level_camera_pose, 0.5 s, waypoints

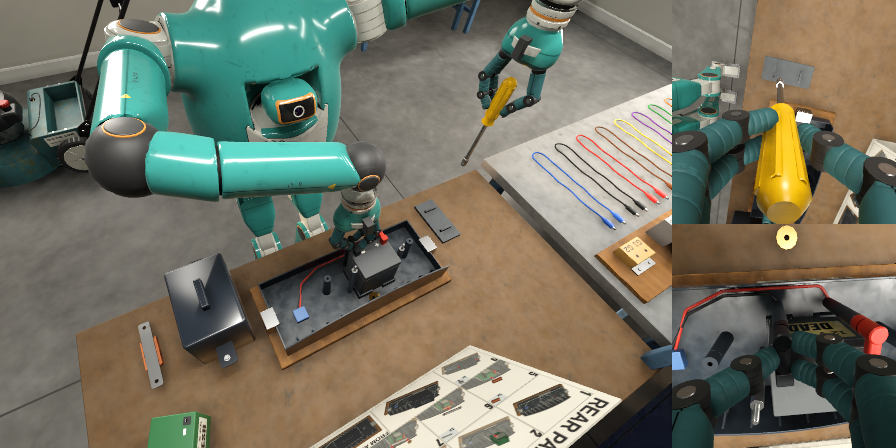R 73 597 353, 5 100 3, 88 -6 47, 6, tips 0 -11 144, 12 12 147, -12 12 146. L 328 378 532, 0 100 0, 61 0 -79, 13, tips 0 16 145, 12 -12 145, -12 -16 145. Base. Camera 742, 5 83 55, 100 -6 0
R518649338505600503588494547006t500500500i500500500m500500500 L582595383500600500561500421013t500500500i500500500m500500500 B500500500

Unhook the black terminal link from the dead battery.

R518646338506600502594493533000t500517492i500484493m500484494 L582594383500600500561500421000t500480491i500513494m500521490
